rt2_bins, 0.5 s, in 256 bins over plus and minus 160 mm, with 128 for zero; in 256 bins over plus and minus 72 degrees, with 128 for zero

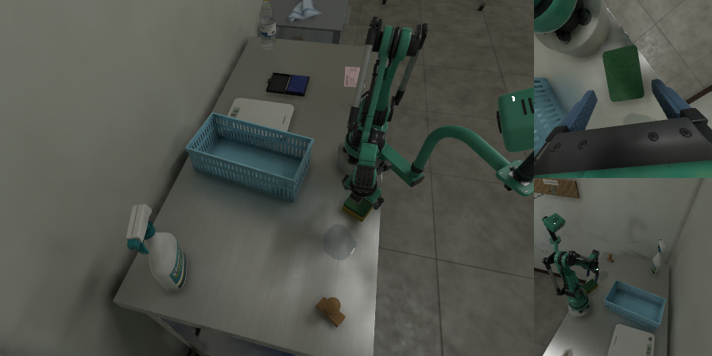R 124 132 84, -36 -20 -91, -30 95 -9, 76. Camera 534 414 763, -28 -54 -80, -86 51 -5

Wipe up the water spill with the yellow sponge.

0 122 127 110 128 128 137 0
